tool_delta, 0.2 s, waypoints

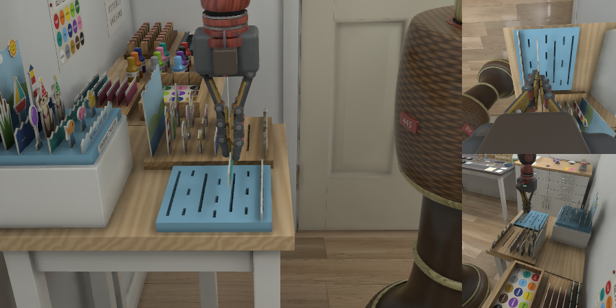R -14 375 813, 0 100 1, -100 0 5, 1. Camera 1261, -2 43 90, 100 4 0

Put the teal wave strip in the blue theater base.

R520500516500501501499
